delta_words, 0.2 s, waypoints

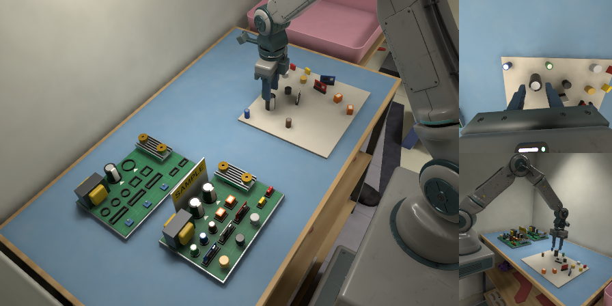R 71 701 826, 0 100 0, 47 0 88, 41. Base. Camera 774, -5 76 65, 100 6 0

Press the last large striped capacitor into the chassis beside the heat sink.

R down 1 tipaway 0 B500500500
